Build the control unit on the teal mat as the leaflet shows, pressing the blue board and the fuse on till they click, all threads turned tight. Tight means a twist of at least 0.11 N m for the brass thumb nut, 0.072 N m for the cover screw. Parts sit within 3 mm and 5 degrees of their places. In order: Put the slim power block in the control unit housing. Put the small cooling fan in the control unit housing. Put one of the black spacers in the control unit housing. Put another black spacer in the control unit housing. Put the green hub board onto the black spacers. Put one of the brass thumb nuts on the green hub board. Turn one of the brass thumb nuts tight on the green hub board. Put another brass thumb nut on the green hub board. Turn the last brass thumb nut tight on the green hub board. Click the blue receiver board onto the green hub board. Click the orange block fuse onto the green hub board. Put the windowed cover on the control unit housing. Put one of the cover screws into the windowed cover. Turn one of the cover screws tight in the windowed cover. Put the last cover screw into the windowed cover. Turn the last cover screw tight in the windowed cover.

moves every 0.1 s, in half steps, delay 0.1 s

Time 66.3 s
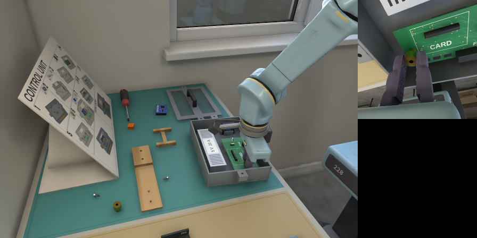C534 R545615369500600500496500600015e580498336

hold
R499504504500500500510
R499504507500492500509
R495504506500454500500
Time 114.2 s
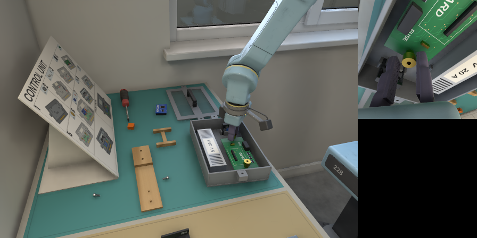C534 R540616392500600500455500411025e580495381

R511500499500390500500
R511500502499392501500
R510500504499394501500
R510500506500392500500
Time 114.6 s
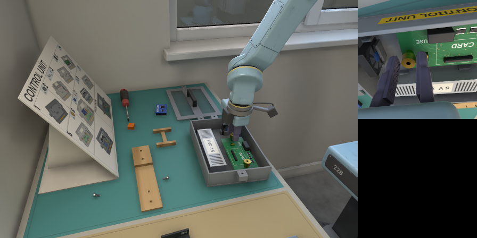C534 R542616392500600500525500403025e583495389

R507500507500392500500
R505500510499390501500
R503500511499394501500
R501500511500394500500
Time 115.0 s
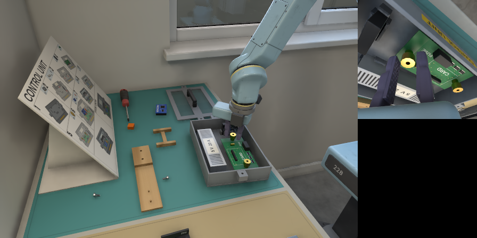C534 R544616394500600500592500462025e586495398

R501498511500390500500
R498500511499390501500
R495500509499400501495
R492500503500438500500
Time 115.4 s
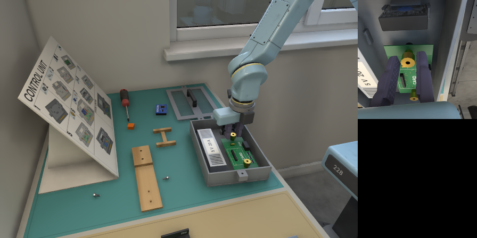C534 R544616396500600500591500542025e588498408

R494500498500478500478
hold
hold
hold
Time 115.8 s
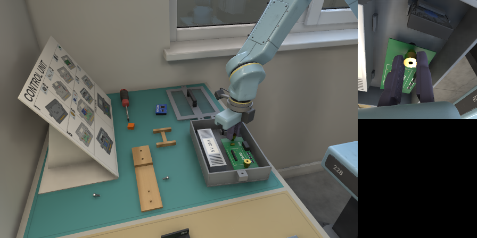C534 R542616396500600500576500565017e589499410

hold
hold
R501500499500508500500
R501500496500548500500
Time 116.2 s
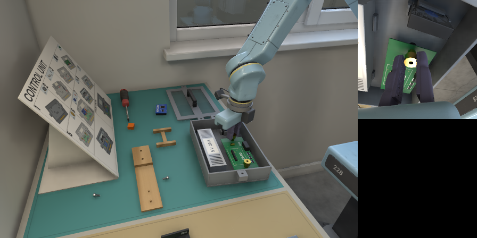C534 R542616396500600500576500565016e589499410

R504500493500590500500
R502500491500610500500
R501500490499616499500
R500502492500618497500
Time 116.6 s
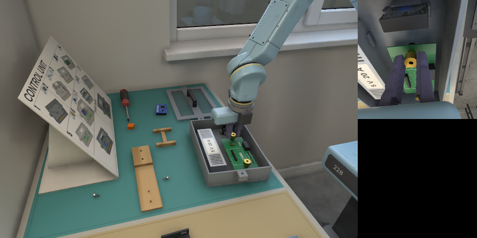C534 R543616395500600500599500515016e587497404

R497502492501620499500
R495502493501618499500
R494502495501618499500
R493502496500618497500
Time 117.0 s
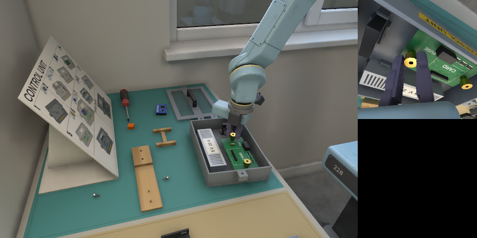C534 R543616393500600500574500433016e584495394

R491502498499618499500
R492502500500616500500
R490502502501618499500
R492502503501618499500
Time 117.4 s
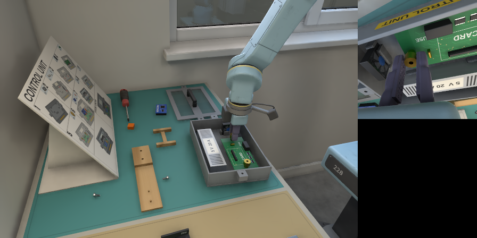C534 R541615393500600500506500400016e581494385

R492502506501618499500
R495502509500616500500
R496502510500618500500
R498502511501618499500
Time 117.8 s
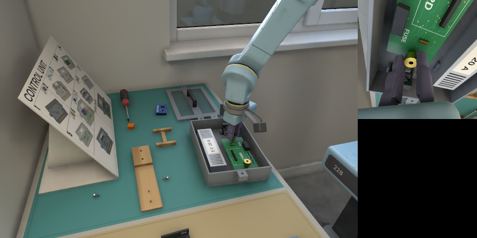C534 R539615393500600500419500441016e578495376

R501504511501618499500
R503504511501616499500e485510465
R505504510501616499500
R508504509501618499500
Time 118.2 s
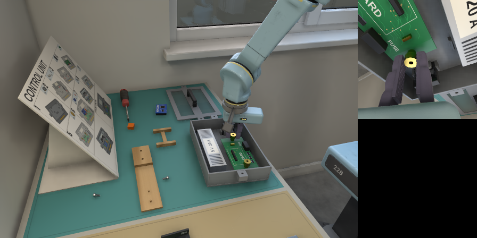C534 R539615395499600500403500525016e576497368

R509504508501620499500
R510504506499618499500
R512504505499616499500
R511504502501616499500
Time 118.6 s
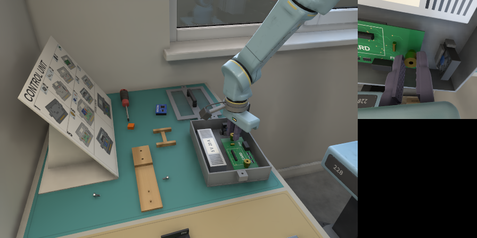C534 R540615396499600500459500591016e572500358

R511504502501612499500
R508504500501574499500
R504502501501528499500
hold
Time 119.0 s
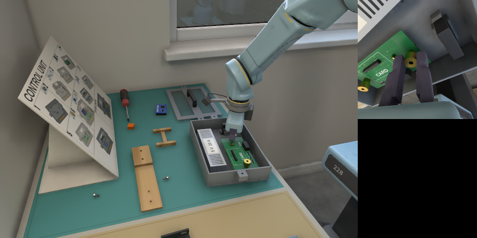C534 R541615397499600500528500596016e569505348

hold
R504502504501498499510
R505504507501490499508
R499502507500452500500
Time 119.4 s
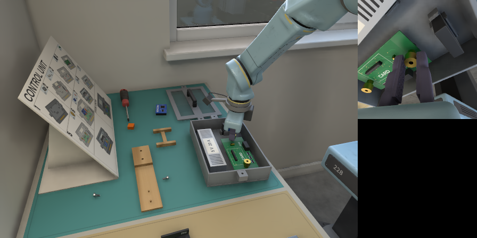C534 R541615397499600500534500594018e569505348

R492500503499412499500
R489500501499394499500
R490500496500392500500
R491500495499392501500e517478550
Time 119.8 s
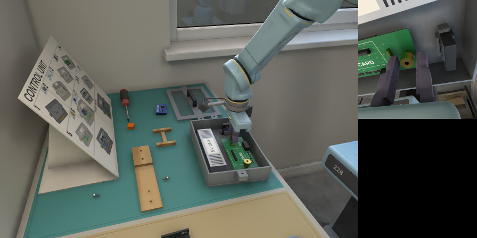C534 R540616398500600500480500598024e571503355

R491498492499392501500e516482549
R491500492500392500500e512486543
R494500489500392500500
R498500490500390500500
